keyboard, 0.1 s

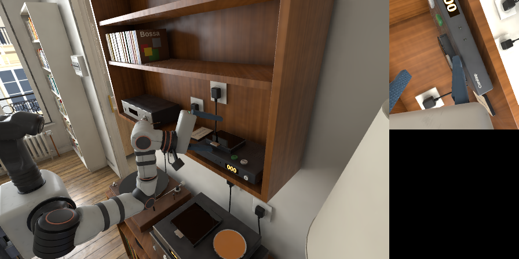R 21 337 556, 91 35 22, -34 94 -8, 96. Camera 892, -3 44 90, 100 7 0

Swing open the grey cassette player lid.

> d4 r3 w2
